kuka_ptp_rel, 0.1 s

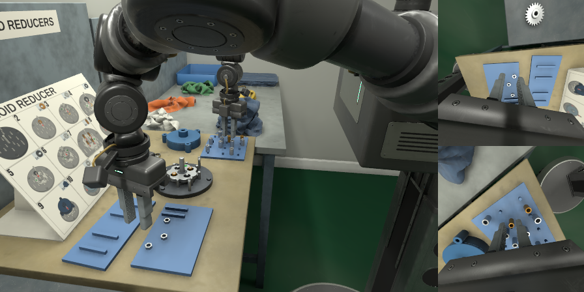R joints 108 33 -126 120 -60 1 102, 452 -249 891, 0 0 -100, -94 34 0, 22. L joints 117 40 -126 105 -67 15 45, 520 330 967, 0 0 -100, 96 -29 0, 26. Torso joints 721. Base. Camera 300 713 1306, 17 -89 -43, -98 -19 0

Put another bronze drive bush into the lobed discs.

R: PTP_REL {A1 0.02, A2 -0.02, A3 0.04, A4 -0.06, A5 -0.03, A6 0.11, A7 -0.03}
R: GRIP(9.6)
